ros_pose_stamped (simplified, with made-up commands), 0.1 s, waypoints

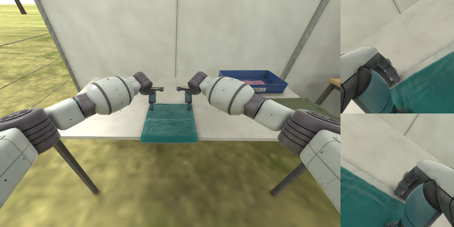R 989 -120 26, 4 0 -100, 100 -1 4, 62, tips 21 17 153, 30 99 155, 5 99 155. L 986 120 25, 3 0 -100, -100 0 -3, 61, tips 21 -17 153, 30 -99 155, 5 -99 155. Base. Head 0 39. Camera 235 0 555, 78 0 -63, 0 -100 0
right_pose: {position: {x: 0.9888, y: -0.1203, z: 0.0257}, orientation: {x: 0.711, y: 0.703, z: 0.012, w: 0.013}}
right_gripper: {position: 0.0617}
right_thumb: {thumb_x: 0.0209, thumb_y: 0.0172, thumb_z: 0.1528}
right_index: {index_x: 0.0300, index_y: 0.0992, index_z: 0.1547}
right_middle: {middle_x: 0.0055, middle_y: 0.0994, middle_z: 0.1546}
left_pose: {position: {x: 0.9860, y: 0.1201, z: 0.0249}, orientation: {x: -0.707, y: 0.707, z: -0.013, w: 0.011}}
left_gripper: {position: 0.0614}
left_thumb: {thumb_x: 0.0215, thumb_y: -0.0170, thumb_z: 0.1533}
left_index: {index_x: 0.0300, index_y: -0.0985, index_z: 0.1547}
left_middle: {middle_x: 0.0053, middle_y: -0.0990, middle_z: 0.1546}
base: {forward: 0.0000, left: 0.0000, turn_left: 0.000}
head: {pan: 0.001, tilt: 0.681}

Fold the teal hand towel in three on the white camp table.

right_pose: {position: {x: 0.9888, y: -0.1203, z: 0.0197}, orientation: {x: 0.711, y: 0.703, z: 0.012, w: 0.013}}
right_gripper: {position: 0.0619}
right_thumb: {thumb_x: 0.0210, thumb_y: 0.0171, thumb_z: 0.1528}
right_index: {index_x: 0.0300, index_y: 0.0994, index_z: 0.1548}
right_middle: {middle_x: 0.0055, middle_y: 0.0995, middle_z: 0.1546}
left_pose: {position: {x: 0.9860, y: 0.1201, z: 0.0209}, orientation: {x: -0.707, y: 0.707, z: -0.011, w: 0.008}}
left_gripper: {position: 0.0615}
left_thumb: {thumb_x: 0.0218, thumb_y: -0.0170, thumb_z: 0.1533}
left_index: {index_x: 0.0300, index_y: -0.0988, index_z: 0.1547}
left_middle: {middle_x: 0.0053, middle_y: -0.0991, middle_z: 0.1545}
base: {forward: 0.0002, left: 0.0004, turn_left: 0.000}
head: {pan: 0.016, tilt: 0.684}
